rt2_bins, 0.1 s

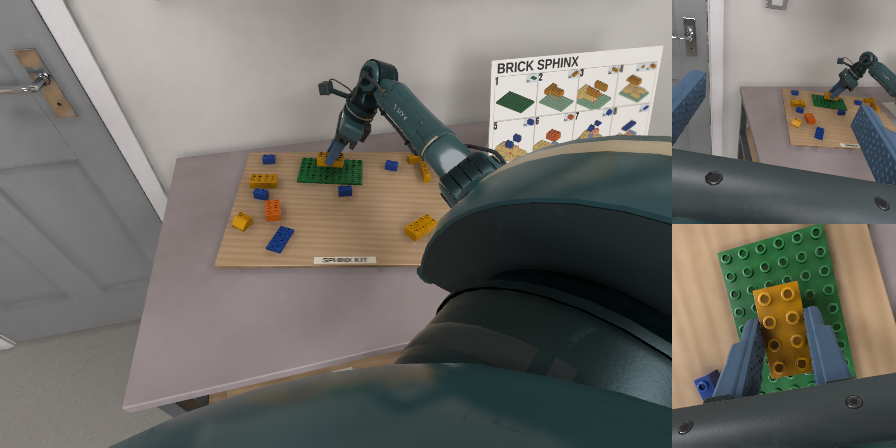R 558 -488 60, 35 30 -89, 65 -76 1, 30. L 310 242 435, 65 -76 -7, -76 -65 -5, 110. Base. Head -44 47. Camera 87 -55 494, 50 -47 -73, -69 -72 0

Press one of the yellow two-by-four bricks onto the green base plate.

0 128 128 128 128 128 128 207 128 128 128 128 128 128 0 128 128 128 128 128
